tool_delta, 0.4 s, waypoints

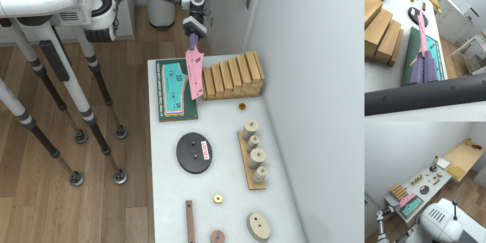R 52 888 914, -10 24 -97, -67 -73 -12, 1. Base. Camera 1010, 1 85 52, 100 -1 0

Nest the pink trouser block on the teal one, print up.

R436536522487497447499 B499499500
